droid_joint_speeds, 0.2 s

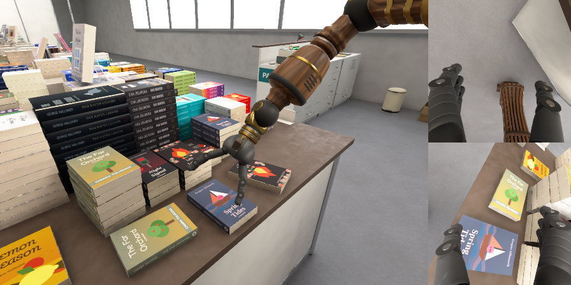R joints -46 96 105 -11 10 132, 485 -442 125, 57 41 -71, 81 -37 45, 126, tips 0 -79 143, 23 77 145, 0 77 145, -23 77 145. L joints 48 0 54 0 -103 90, 699 237 130, 0 0 -100, 0 -100 0, 126, tips 0 76 145, 23 -74 147, 0 -74 147, -23 -74 147. Torso joints 872. Camera 463 62 510, 4 -89 -46, -100 -4 -1

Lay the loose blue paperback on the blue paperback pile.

[-0.07, -0.08, 0.10, 1.10, -0.31, -0.82, 0.00, 0.000, 0.000, 0.000, 0.000, 0.000, 0.000, 0.000, 0.000, 0.000, 0.000, 0.000, 0.000, 0.01, 0.01, -0.04, 0.01, 0.02, 0.00, 0.00, 0.000, 0.000, 0.000, 0.000, 0.000, 0.000, 0.000, 0.000, 0.000, 0.000, 0.000, 0.000, 0.001]
